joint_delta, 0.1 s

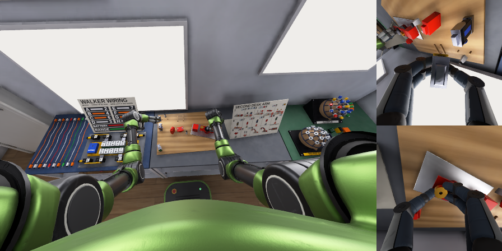R joints -3 12 73 -35 -80 -96, 552 -247 806, -1 9 -100, -24 97 9, 13, tips 0 -15 144, 12 15 146, -12 15 146. L joints 11 14 76 15 -60 -118, 633 192 878, 25 -73 -64, 51 66 -56, 13, tips 0 15 145, 12 -15 146, -12 -15 146. Torso joints 715. Base. Camera 100 -6 1703, 49 -4 -87, -8 -100 0

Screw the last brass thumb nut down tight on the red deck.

R501557418524318798487t500528485i500475488m500473486 L500501499500500500488t500470482i500526487m500526487 B500500500
